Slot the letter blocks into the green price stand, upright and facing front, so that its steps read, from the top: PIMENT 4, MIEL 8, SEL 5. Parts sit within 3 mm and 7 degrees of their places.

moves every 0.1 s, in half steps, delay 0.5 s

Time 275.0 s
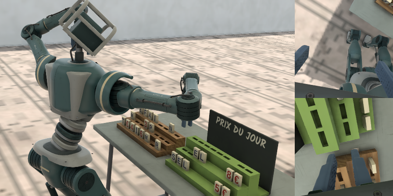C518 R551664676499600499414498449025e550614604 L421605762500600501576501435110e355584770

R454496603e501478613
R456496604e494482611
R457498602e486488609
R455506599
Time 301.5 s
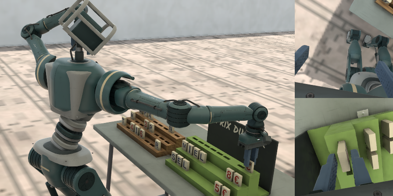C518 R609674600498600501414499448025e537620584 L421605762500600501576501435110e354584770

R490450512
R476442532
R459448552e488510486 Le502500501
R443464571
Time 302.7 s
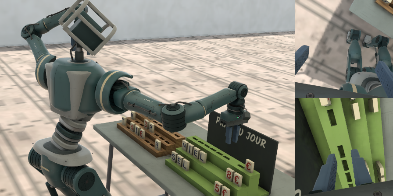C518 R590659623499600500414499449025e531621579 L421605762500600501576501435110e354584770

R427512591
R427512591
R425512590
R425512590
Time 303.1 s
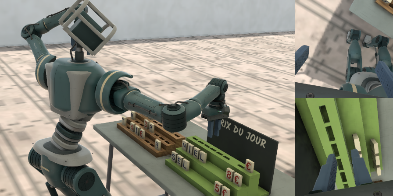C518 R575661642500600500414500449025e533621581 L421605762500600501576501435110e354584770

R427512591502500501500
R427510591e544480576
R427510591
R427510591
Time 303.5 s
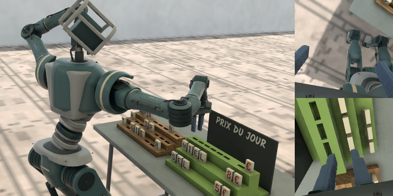C518 R559664660500600500414499449025e540619588 L421605762500600501576501435110e354584770

R425512588
R425510588
R425510588e521482617
R427510589
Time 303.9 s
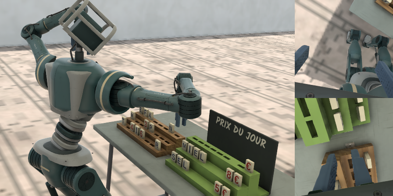C518 R544666679500600500414500449025e550615604 L421605762500600501576501435110e354584770

R427510589
R425510588
R427512589
R427512589
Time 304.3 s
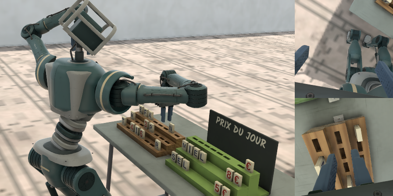C518 R528669697501600500414500449025e557612628 L421605762500600501576501435110e354584770

R428518587e464502612
R428526585500500500500e458504604
R434540578
R444558567
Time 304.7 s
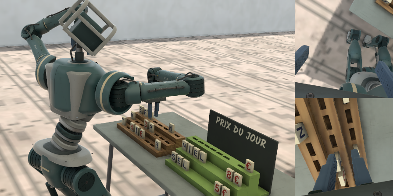C518 R513671716501600499414501449025e555611654 L421604762500600501576501435110e355584770

R457572552
R474580532
R490572514
R499554504
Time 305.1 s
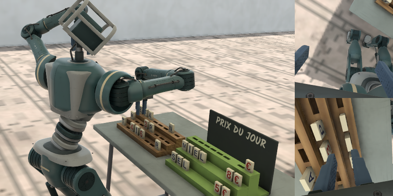C518 R498676733501600499414501449025e546612677 L420605762500600501576501435110e354584770

R500534500
hold
hold
hold
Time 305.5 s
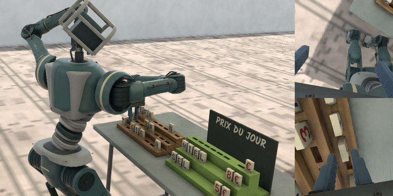C518 R492691741501600499414500449025e540621686 L421605762500600501576501435110e354584770

R502500501500500500475
hold
hold
hold
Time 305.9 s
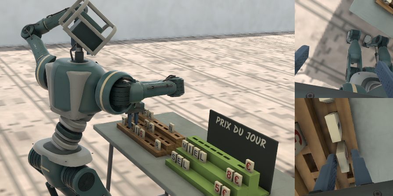C518 R491696741501600499414501449025e540624687 L421605762500600501576501435110e354584770

hold
hold
hold
hold
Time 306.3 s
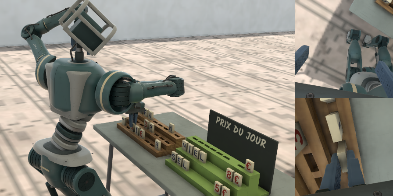C518 R492696741501600499414501449011e540624686 L421605762500600501576501435110e354584770

R500498500
R500494500
R499484502
R501464502
R502440501
R503418497
R510412488
R526426470
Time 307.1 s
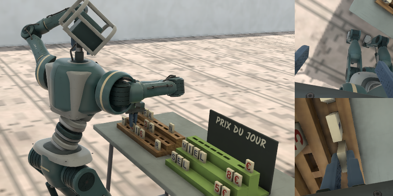C518 R492695741501600499414501449011e540623686 L421605762500600501576501435110e354584770

R545446449
R561470429
R571484417e549486402
R575492412
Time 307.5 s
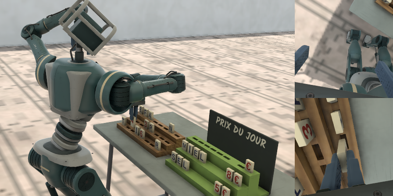C518 R492681741501600500414501449011e541615684 L421605762500600501576501435110e354584770

R575492412
R575492412
R575492412
R575492412500498500500
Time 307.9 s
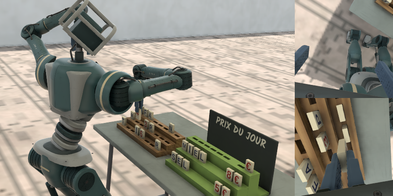C518 R502672729501600500414501449011e551611668 L421605762500600500576500435110e354584770

R575492412
R577492411e487508379
R577492412e478504380
R575492412
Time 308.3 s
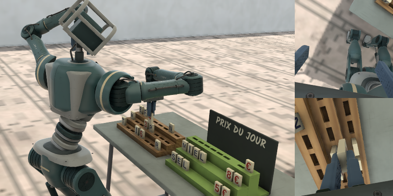C518 R518670711501600500414500449011e557611643 L421605762500600500576500435110e354584770

R575492412
R575490412
R575490410
R575492410
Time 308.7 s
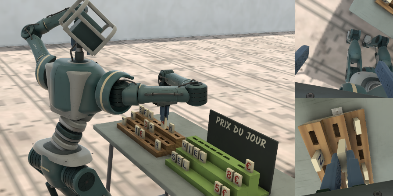C518 R534668692500600500414500448011e554613617 L421604762500600500576500434110e354584770

R575492412
R575492410
R575492412
R575492410
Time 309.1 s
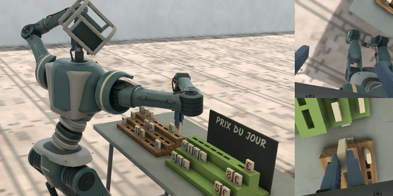C518 R549666674499600500415500448011e546617596 L421605762500600500576500435110e354584770

R573492411498500499500
R573492411e480512483
R575492412
R575492410
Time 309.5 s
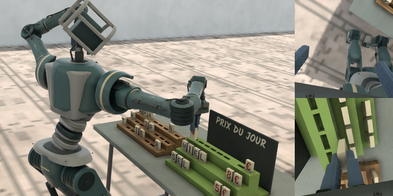C518 R565664655499600501414499448011e537620584 L421605762500600500576500435110e354584770

R573494411498500499500
R573500411
R571508417
R559520428
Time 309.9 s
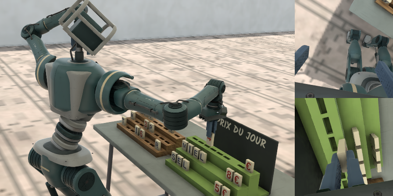C518 R580663637498600501414499448011e532622580 L420605762500600501576501435110e355584770

R545526449
R526530470
R512526489
R502514499498500499500
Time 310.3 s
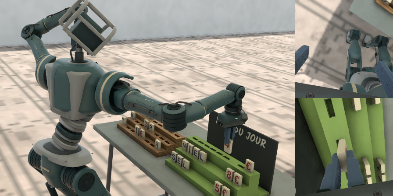C518 R596662618498600501414499448011e533621581 L420605762500600501576501435110e355584770

hold
R499500502
hold
hold
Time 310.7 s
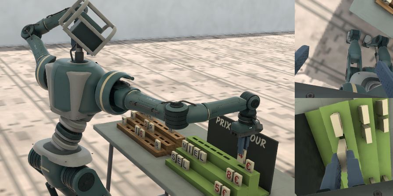C518 R604668609498600501414499448011e535620582 L421605762500600501576501435110e355584770

R500504500
R501506498
R501508498
R500510500
R500510500
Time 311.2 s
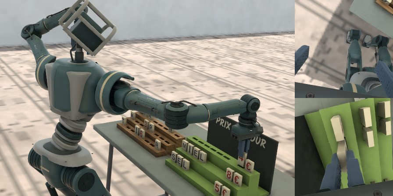C518 R604669609498600500414499448011e535620582 L421605762500600501576501435110e355584770

R500510500
R500510500
R500510500
R500510500
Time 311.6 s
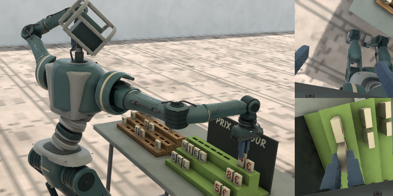C518 R604670609498600500414499448011e535620582 L421605762500600501576501435110e355584770

R500508500
hold
hold
hold
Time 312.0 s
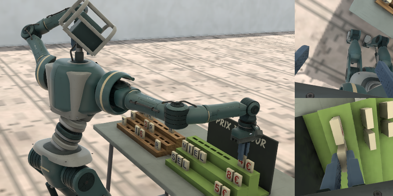C518 R604672609498600501414499448011e535620582 L421605762500600501576501435110e355584770

R500500500500500500514
hold
hold
hold
R500498500
